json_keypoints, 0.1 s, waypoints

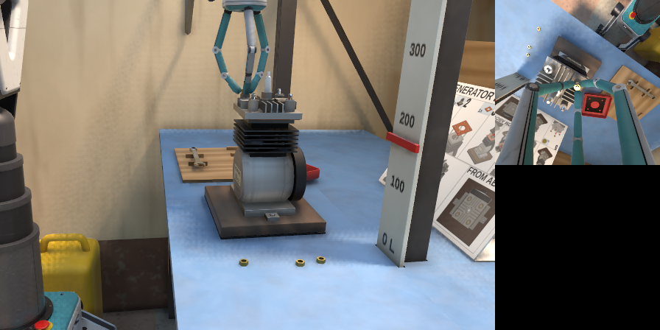R 549 -165 1011, 5 -5 -100, -11 99 -5, 14, tips 0 -14 199, 12 6 199, -11 7 199. Camera 443 -1052 1121, 13 95 -29, 99 -12 5
{"arm": {"points": [542.7, -159.2, 1130.8, 550.7, -181.7, 1012.0, 547.1, -147.7, 1010.2], "thumb": [0.0, -13.6, 198.6], "index": [12.1, 6.3, 198.9], "middle": [-11.1, 7.4, 198.9]}}

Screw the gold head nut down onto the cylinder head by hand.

{"arm": {"points": [542.8, -159.7, 1134.6, 560.5, -179.0, 1016.1, 537.5, -150.7, 1013.6], "thumb": [0.0, -13.7, 198.6], "index": [12.2, 6.4, 198.8], "middle": [-13.1, 7.4, 198.9]}}
